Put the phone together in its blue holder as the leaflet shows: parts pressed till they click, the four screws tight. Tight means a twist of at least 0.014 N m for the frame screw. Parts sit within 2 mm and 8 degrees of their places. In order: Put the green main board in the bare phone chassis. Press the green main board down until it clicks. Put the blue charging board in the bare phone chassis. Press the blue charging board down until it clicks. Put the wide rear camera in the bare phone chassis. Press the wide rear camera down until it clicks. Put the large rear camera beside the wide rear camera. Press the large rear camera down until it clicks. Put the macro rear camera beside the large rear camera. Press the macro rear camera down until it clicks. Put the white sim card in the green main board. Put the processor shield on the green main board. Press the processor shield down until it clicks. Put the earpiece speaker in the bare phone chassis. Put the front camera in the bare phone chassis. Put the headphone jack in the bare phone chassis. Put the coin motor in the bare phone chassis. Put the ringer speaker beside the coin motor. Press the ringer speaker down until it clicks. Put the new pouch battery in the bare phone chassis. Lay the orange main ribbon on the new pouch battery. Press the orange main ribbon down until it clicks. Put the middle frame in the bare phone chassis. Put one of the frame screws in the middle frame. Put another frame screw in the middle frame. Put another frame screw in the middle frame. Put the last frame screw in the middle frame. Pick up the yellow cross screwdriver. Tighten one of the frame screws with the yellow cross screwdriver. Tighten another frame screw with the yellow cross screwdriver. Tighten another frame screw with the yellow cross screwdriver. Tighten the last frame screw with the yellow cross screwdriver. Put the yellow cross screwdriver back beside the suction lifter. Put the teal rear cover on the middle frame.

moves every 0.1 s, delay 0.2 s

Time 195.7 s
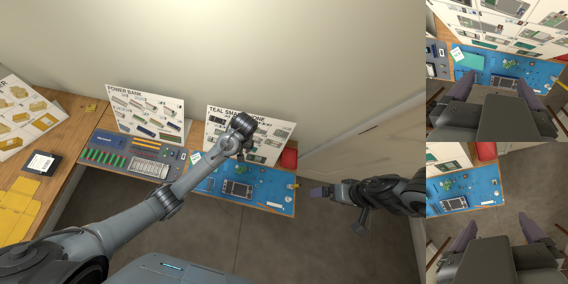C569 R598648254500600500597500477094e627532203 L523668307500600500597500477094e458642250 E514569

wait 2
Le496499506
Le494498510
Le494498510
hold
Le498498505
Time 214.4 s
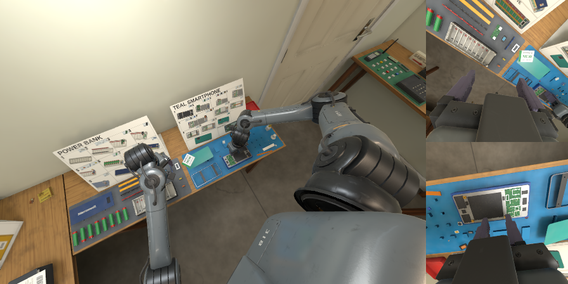C566 R532714333500600500414500449037e597607329 L446666285500600500561500579094e466639203 E448566

R502508543501496500500
R502511537501497500500
R502513525500497500500
R500513513
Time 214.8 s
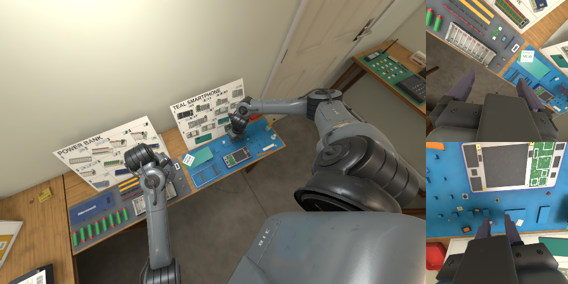C566 R533717352500600500417500444033e592608330 L446666285500600500561500579094e466639203 E448566

R500508504
hold
hold
hold
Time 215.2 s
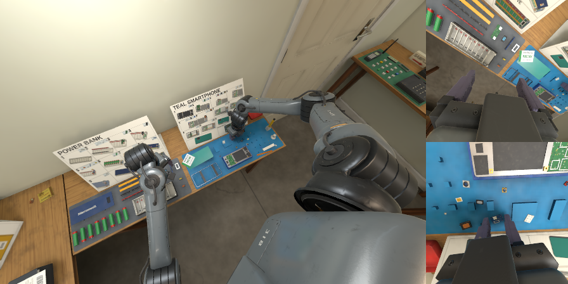C567 R533721355500600500418500442033e590610330 L446666285500600500561500579094e466639203 E448566

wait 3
R501503500500494500500
R501505499500488500500
R501507498500488500500
R501507499500491500500
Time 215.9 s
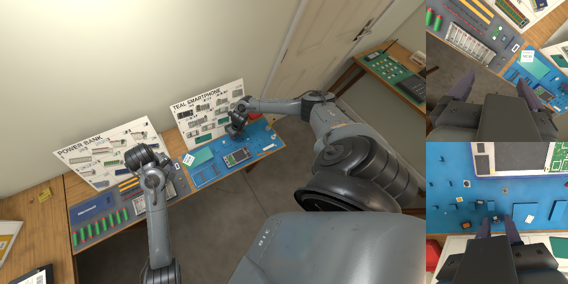C566 R533722355500600500422500437033e590610330 L446666285500600500561500579094e466639203 E448566

R501505499500495500500
R500502500
hold
R500501500500500500490
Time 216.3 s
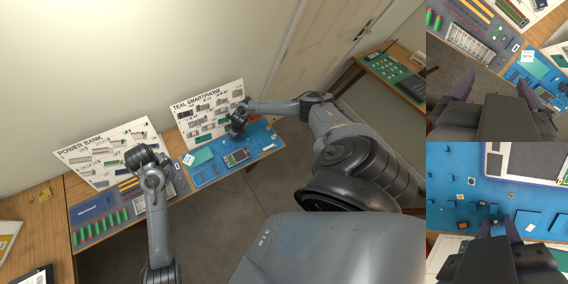C567 R534724355500600500430500429033e589611330 L446666285500600500561500579094e466639203 E448566

hold
hold
hold
hold
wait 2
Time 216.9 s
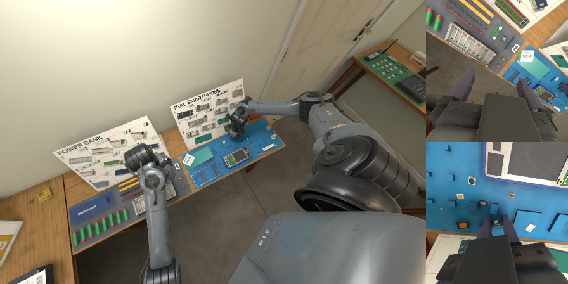C566 R534724355500600500430500429027e589611330 L446667285500600500561500579094e466639203 E448566

hold
R500499500
R500497499500500500500
R501491498500498500500
R503486495500494500500
R503489496500495500500
R502496499500498500500
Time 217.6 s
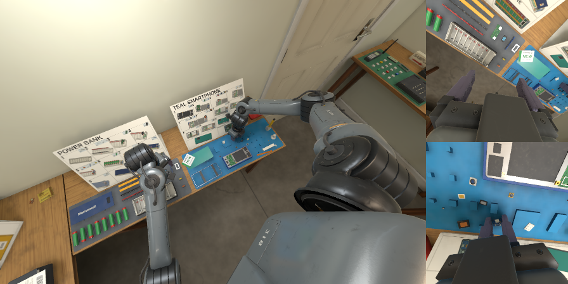C566 R534721354500600500432500427023e591608331 L446666285500600500561500579094e466639203 E448566

hold
hold
R500497500500504500500
R499492500500509500500
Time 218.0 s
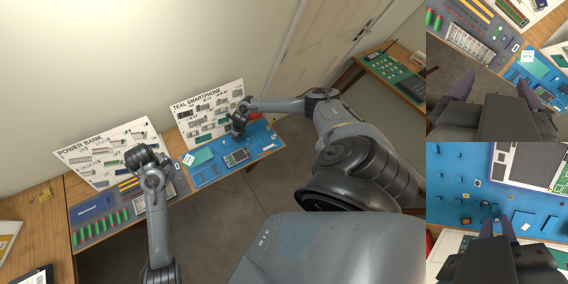C567 R535719353500600500434500425023e592607331 L446666285500600500561500579094e466639203 E448566

R498490499500521500500
R496490499500535500500
R495491499500543500500
R494491499500546500500
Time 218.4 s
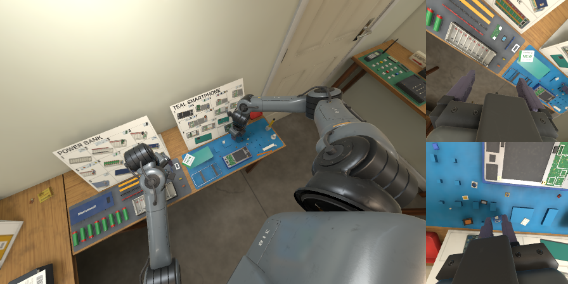C566 R534715353500600500414500450023e593607331 L446666285500600500561500579094e466639203 E448566

R495492499500547500500
R495492499500547500500
R495492499499546500500
R495492498499544500500
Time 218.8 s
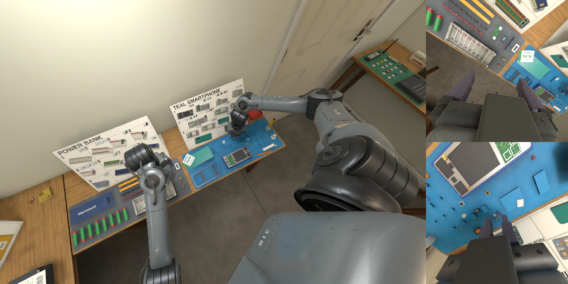C566 R532712353500600501400500509023e594609329 L446666285500600500561500579094e466639203 E448566

R496495499500535500500
R498500499500523500500
R499502500500513500500
hold
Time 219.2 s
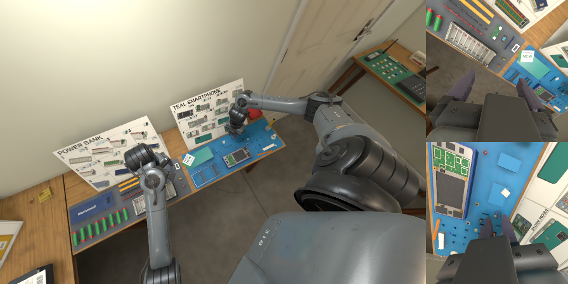C566 R530709352500600500422499563023e593611328 L446666285500600500561500579094e466639203 E448566

hold
R500500500
hold
hold
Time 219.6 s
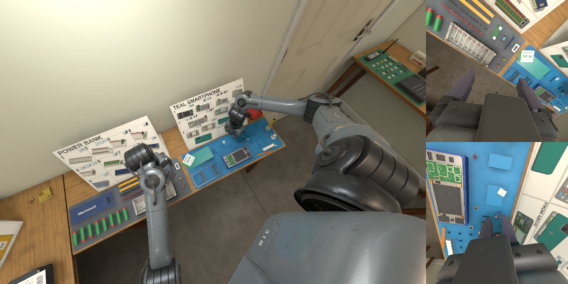C566 R530710352500600500427500568023e593611328 L446667285500600500561500579094e466639203 E448566

hold
R501498500500494500510
R501497501500487500500
R502501502500475500500
R503507501500464500500
R503511501500457499500
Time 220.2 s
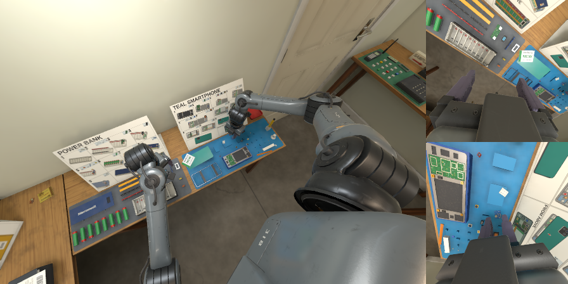C567 R530709353500600500418499557023e593610329 L446666285500600500561500579094e466639203 E448566

R503512502500455500500
R503512502500455500500
R504512502500455500500
R504512502500455500500
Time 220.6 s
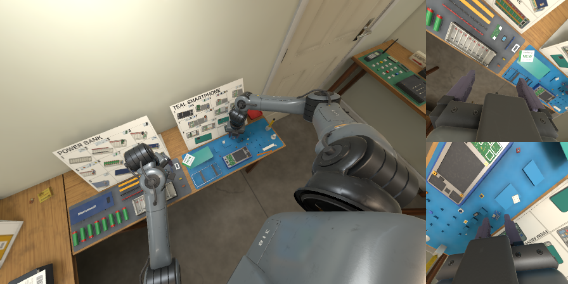C567 R531714353500600500400500496033e592609330 L446666285500600500561500579094e466639203 E448566

R503511502500459500500
R502510501500470500500
R501509500500482500500
R501505500500492500500
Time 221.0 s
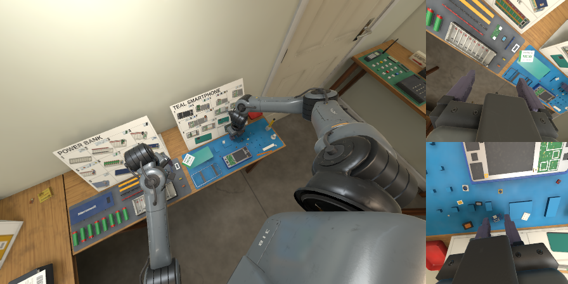C566 R533719354500600500422500437033e590608331 L446667285500600500561500579094e466639203 E448566

hold
hold
hold
hold
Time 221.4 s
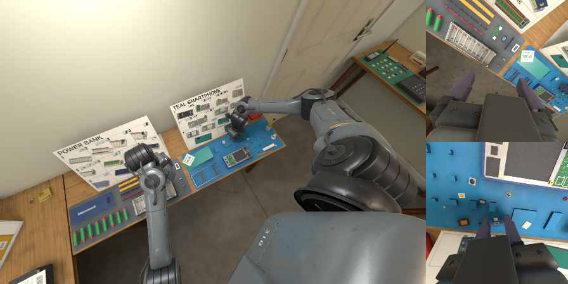C567 R533721354500600500430500429033e589609331 L446667285500600500561500579094e466639203 E448566

hold
hold
R500507500
R500512501
R499509500500499501500
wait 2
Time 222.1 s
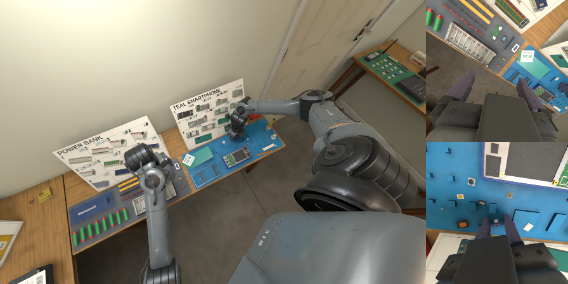C566 R533724354500600500430500429033e588610330 L446667285500600500561500579094e466639203 E448566

R500501500500500500491
hold
hold
hold
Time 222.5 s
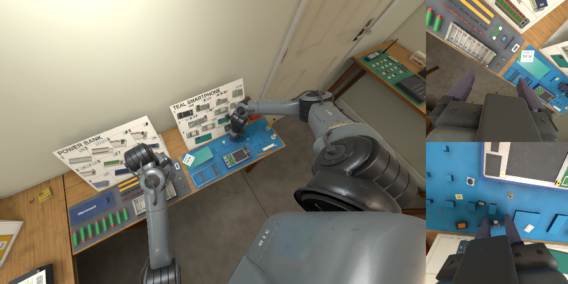C566 R533724354500600500430500429028e588610330 L446667285500600500561500579094e466639203 E448566

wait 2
R499500499
R499499499
R500498500
R501496500
R502491498500498500500
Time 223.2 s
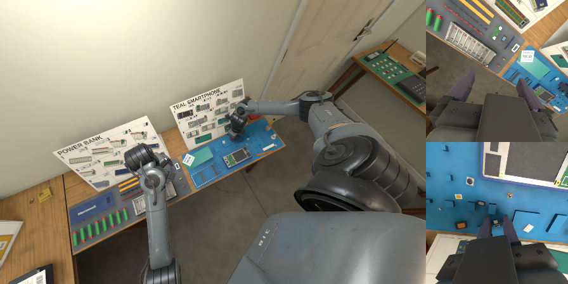C566 R533724354500600500430500429025e589610331 L446666285500600500561500579094e466639203 E448566

R502489497500496500500
hold
hold
hold
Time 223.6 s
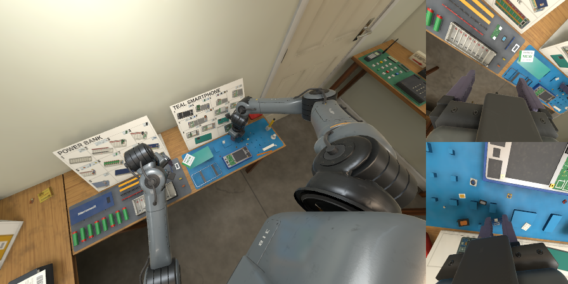C567 R534720353500600500433500426024e591608331 L446666285500600500561500579094e466639203 E448566

R502501499500502500490
R503502499501503500500
R503502500
R501501500500501500500
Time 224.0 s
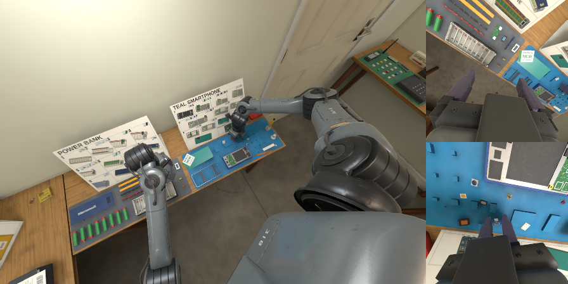C567 R534720353500600500431500427024e591608331 L446666285500600500561500579094e466639203 E448566

hold
hold
hold
hold
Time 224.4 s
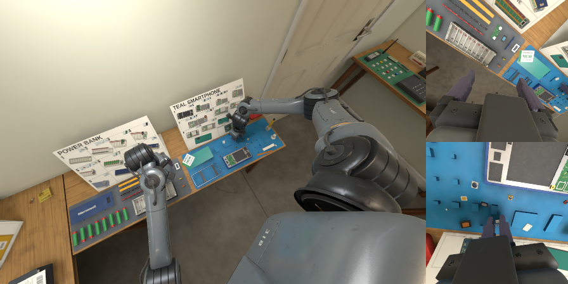C566 R535721353500600501430500428014e591608331 L446666285500600500561500579094e466639203 E448566

hold
R500505500
R500510500
R500508499
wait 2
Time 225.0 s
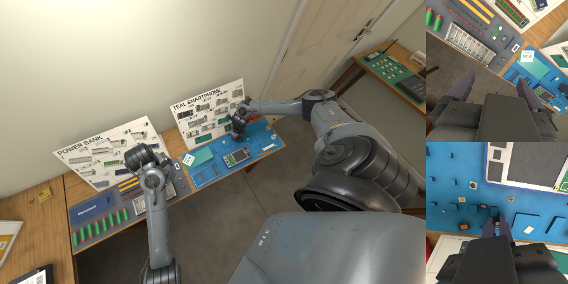C566 R535724353500600500430500428014e590609330 L446667285500600500561500579094e466639203 E448566

R500500500500500500493
hold
hold
hold
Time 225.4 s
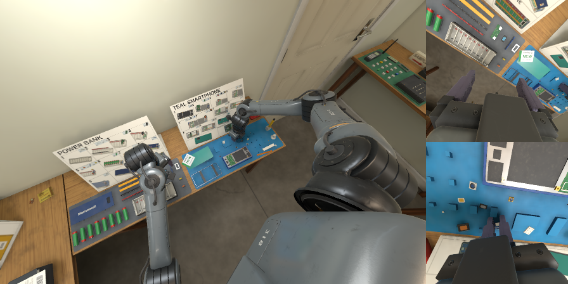C566 R535724353500600500430500428009e590609330 L446667285500600500561500579094e466639203 E448566

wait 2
R500499500
R500497500
R501491500500499500500
R503484498500496500500
